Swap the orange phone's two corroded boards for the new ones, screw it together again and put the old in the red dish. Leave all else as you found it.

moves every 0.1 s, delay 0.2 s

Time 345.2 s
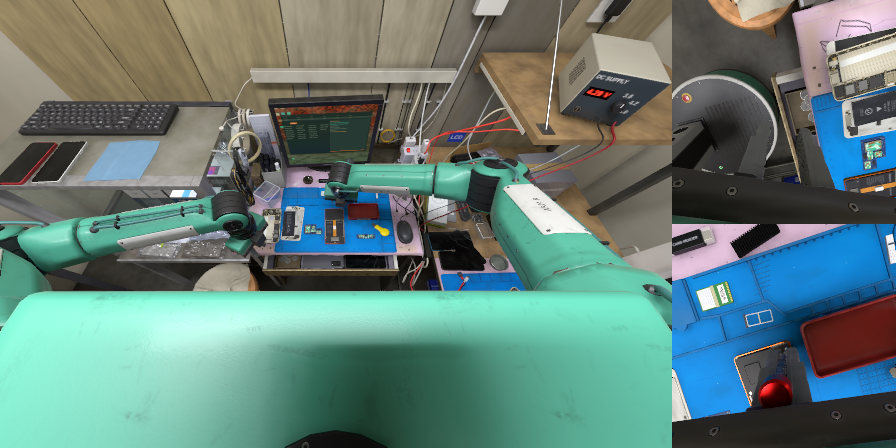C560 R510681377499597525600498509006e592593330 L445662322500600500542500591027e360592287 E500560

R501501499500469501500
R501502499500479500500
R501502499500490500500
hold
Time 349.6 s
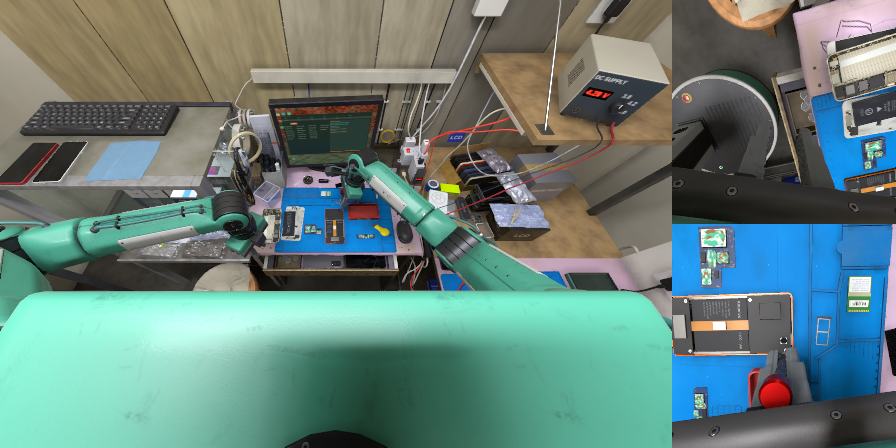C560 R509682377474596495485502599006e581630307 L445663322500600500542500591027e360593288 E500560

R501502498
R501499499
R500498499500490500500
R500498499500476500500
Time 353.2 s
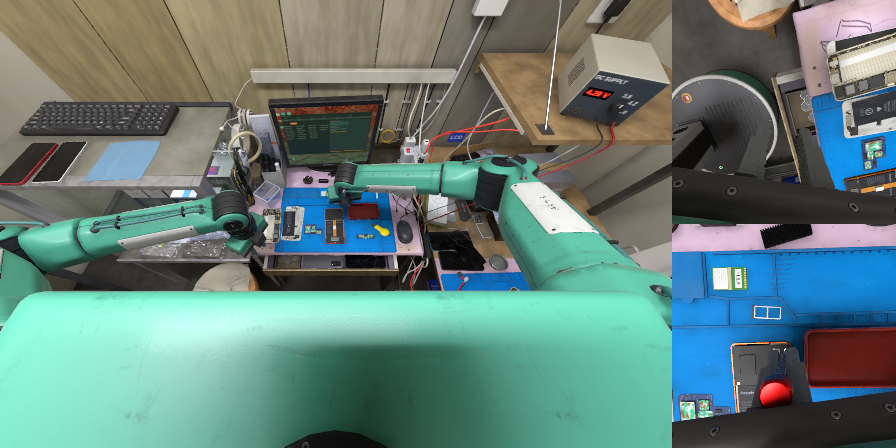C560 R510682378500597525600499503006e589596330 L445663322500600500542500591027e360593287 E500560

R502505499500558499500
R502505499500558499500
R503505498501558499500
R503505498501558499500
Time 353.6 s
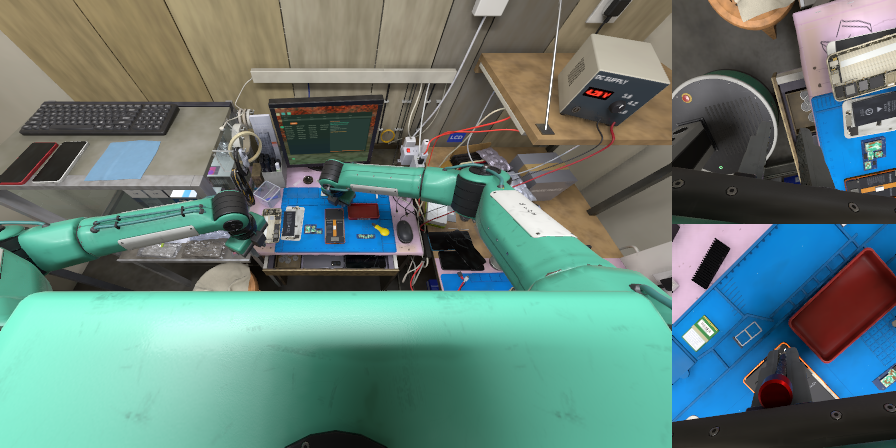C560 R510681378521596517572497431006e578602329 L445663322500600500542500591027e360593287 E500560

R503505498501557499500
R502505498501558499500
R502505498501558499500e481512493
R502505498501558499500e485512493
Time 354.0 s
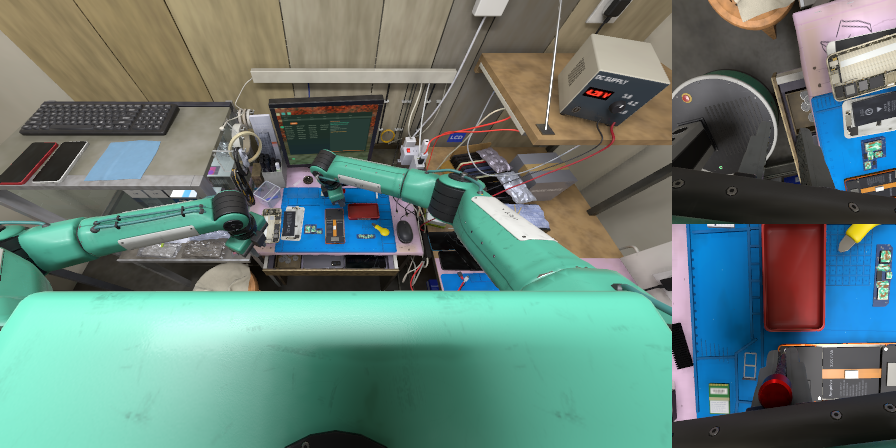C560 R510681378528596497497497400006e568606328 L445663322500600500542500591027e360593287 E500560

R502505497501558498500e491511493
R502505497501558498500e497511493
R502505497501558499500
R502505497501558499500
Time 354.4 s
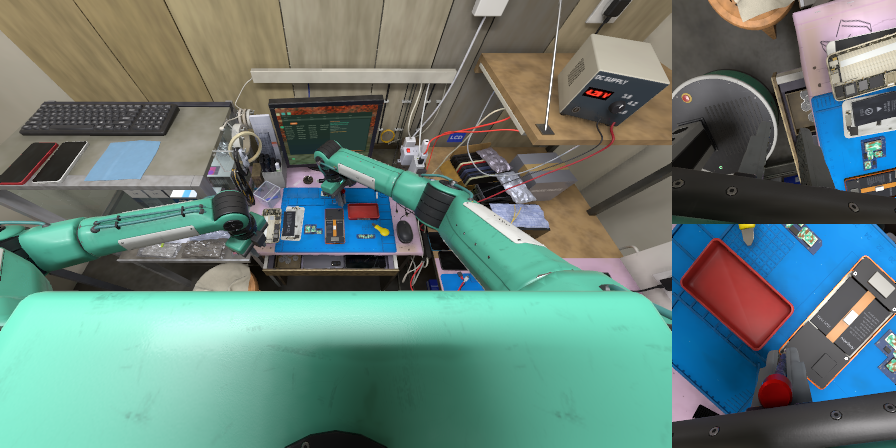C560 R510681377519596477424499435006e565610325 L445663322500600500542500591027e360593287 E500560

R502505497500558498500
R501505498500557498500
R501505498500555498500
R502505498500546499500e513520483
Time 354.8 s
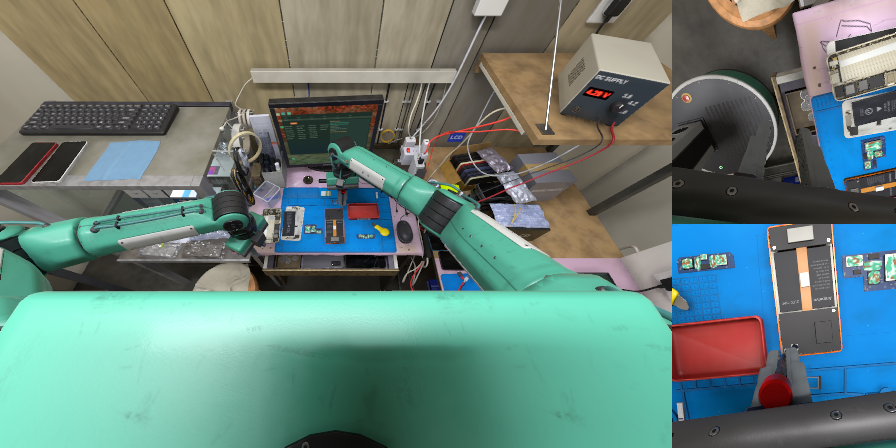C560 R510681377497596471401501512006e571616321 L445663322500600500542500591027e360593287 E500560

R502505498500535499500
R502505498500519499500
hold
R502505498499502499500
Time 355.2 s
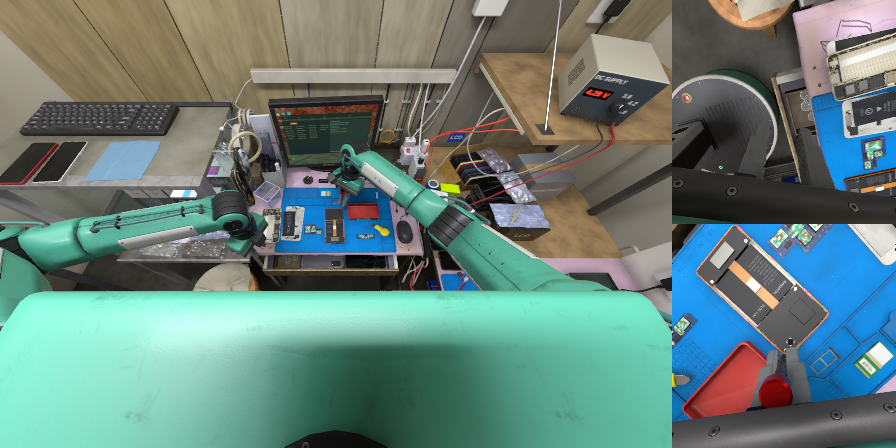C560 R510682377483596478424501565006e576622316 L445663322500600500542500591027e360593287 E500560

hold
hold
R501501498500502499500
R501495498
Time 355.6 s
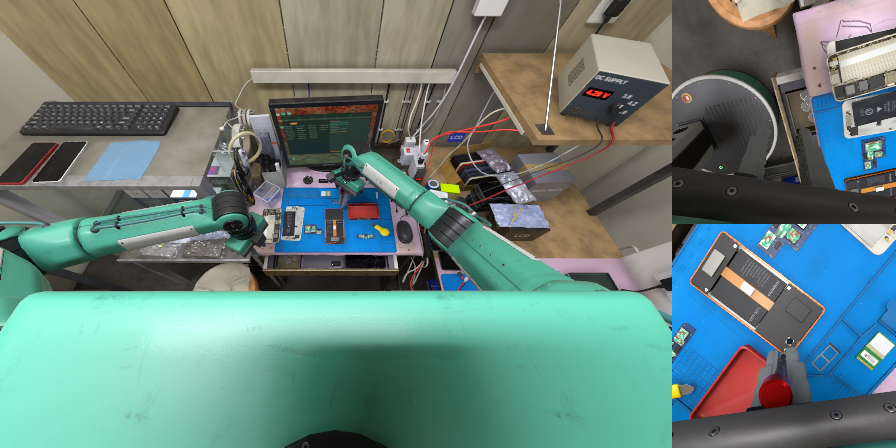C560 R510682377483596477425502566006e576621316 L445663322500600500542500591027e360593287 E500560

R501485498
R503476497500496500500 L502499500500498500473
R510479495500484500500 L508502504500490499500
R517487494500471500500 L516506511500479498500
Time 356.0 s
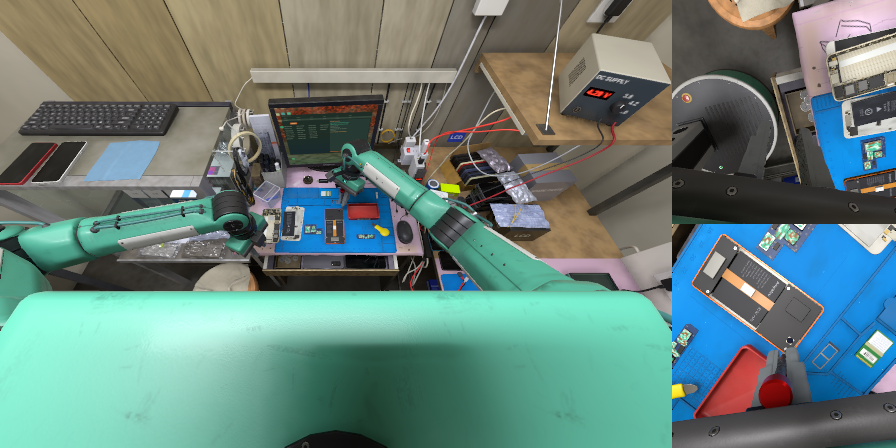C560 R510678377483596478426502567006e578620316 L445663322500600500542500591027e360593287 E500560

R523492494500463500500 L525511519500467497500
R524495493500461500500 L530514525500459496500
R524495493501460501500 L534515527501454496500
R525496493501459500500 L534514529502452496500
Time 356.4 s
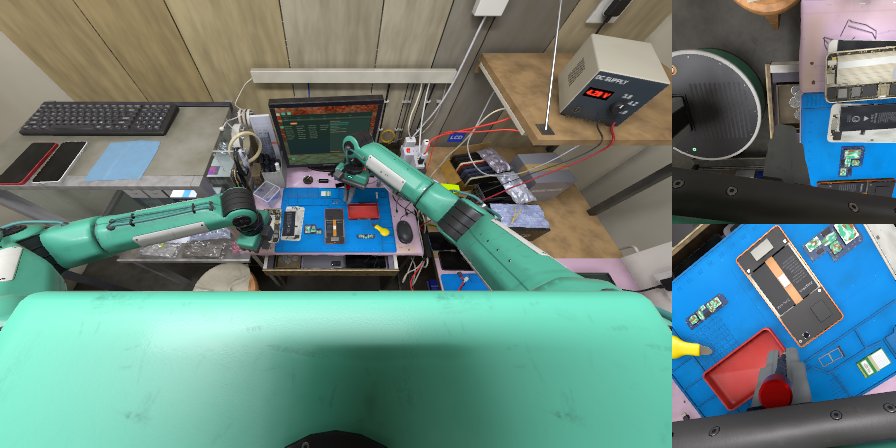C560 R517673375494596473404502529006e582615319 L453666328504600500507500600000e367601292 E500560

R524495493500459500500e512491504 L534514528503453496500
R524495494500459500500e514492502 L533516528504453496500
R523495495500459501500 L532518528504452496500
R524496495500459500500 L530520527505452497500
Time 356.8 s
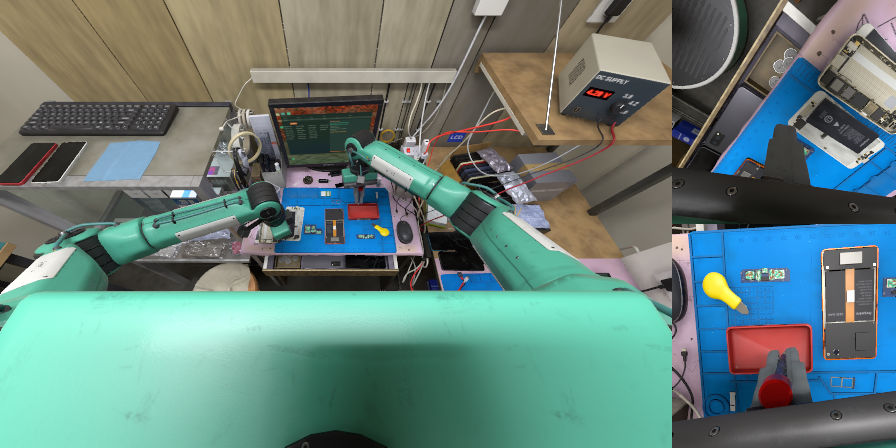C560 R527671372510596475405502470006e589611321 L467673340508599506442500581000e381614296 E500560

R524496496500460500500 L526522523505456498500
R523495496501460501500 L522521519505461499500e537524501
R522495496500459501500 L516518514504469500500e530518501
R522495496500459500500 L511512510503478500500e523512501
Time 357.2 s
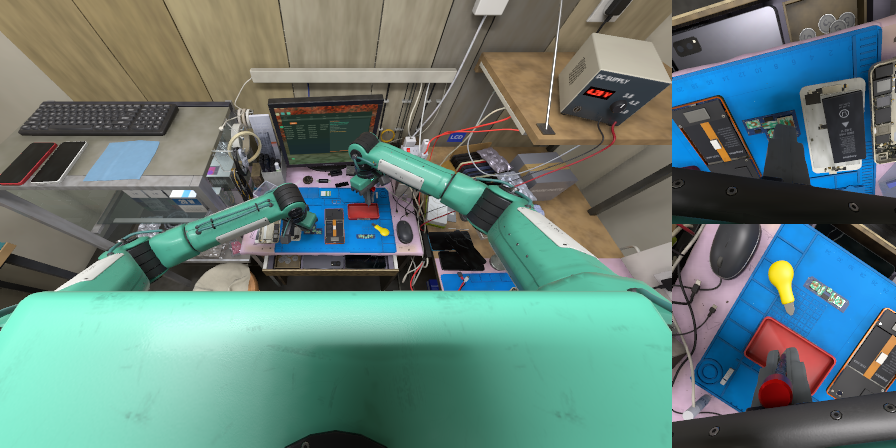C560 R537669371522596484438501421006e598606320 L479682351505599516404500527000e397626296 E500560

R521496496500459500500 L505506504502488500500
R520496496500459500500 L501501501
R520495496500460500500
R520495496500459500500
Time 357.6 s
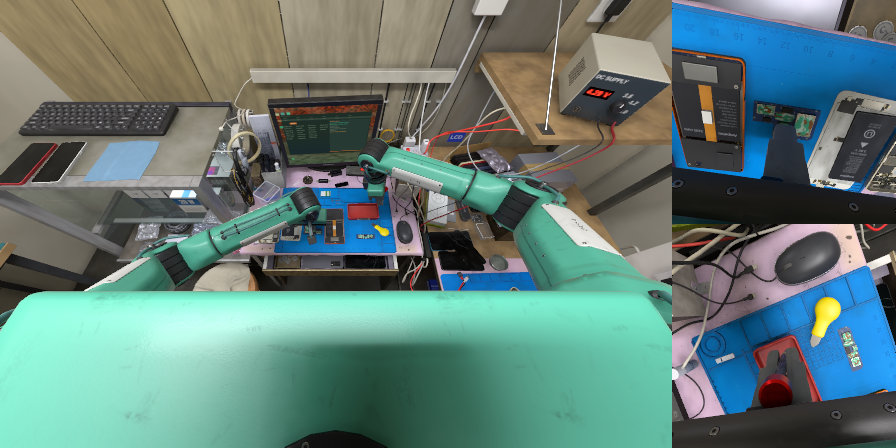C560 R546668369526597499494501400006e610600318 L483686355500598520400500500000e402630296 E500560

R520495496500459500500 L500499499
R519496495499459500500
R519495496500459500500
R519495496500460500500
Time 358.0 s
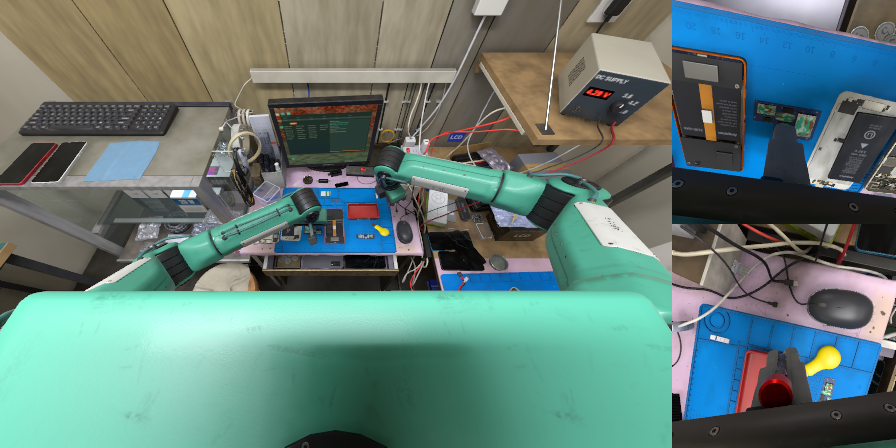C560 R554666368522597514552501414006e623593314 L483686355500598520400500500000e402630296 E500560

R519495495500459499500
R518495495500460499500
R518496494500460500500
R517496494500460500500
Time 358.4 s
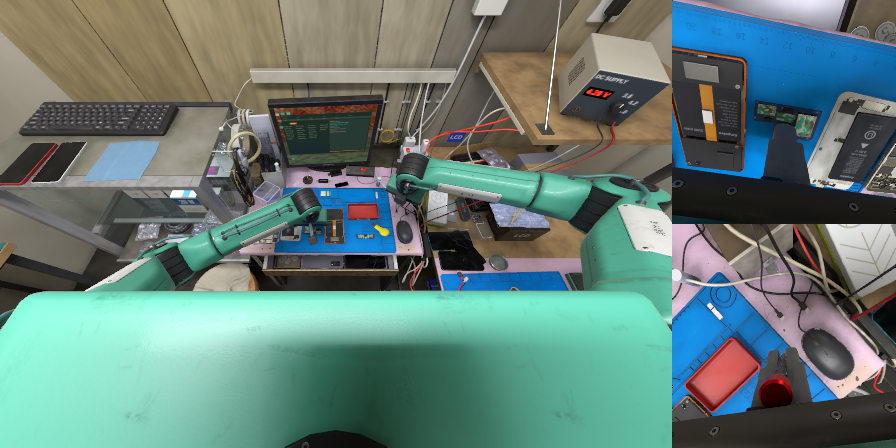C560 R562665366511597523591500459006e635585306 L483686355500598520400500500000e402630296 E500560

R516495494500461499500
R514496494500466499500
R512496496500473499500
R508497497500482500500
